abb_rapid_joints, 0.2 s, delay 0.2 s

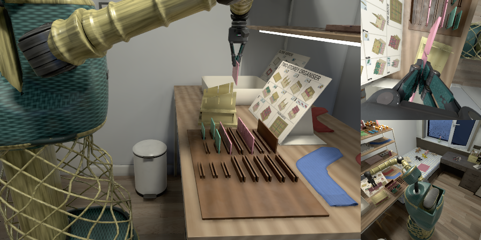R joints 112 18 76 89 111 84 -6, 755 83 280, 0 -2 -100, -96 28 -1, 3. Torso joints 604. Base. Camera 299 -1028 460, 17 91 -37, 98 -18 1
MoveAbsJ [111.9,17.5,75.9,89.3,110.6,84.3,-5.8], vmax, fine, tool0;
g_MoveTo 3.4;
Set_torso [603.8];
Set_base [0.0,0.0,0.0];

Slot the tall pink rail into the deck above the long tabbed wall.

MoveAbsJ [110.7,14.4,75.5,87.6,110.0,82.8,-4.1], vmax, fine, tool0;
g_MoveTo 0.0;
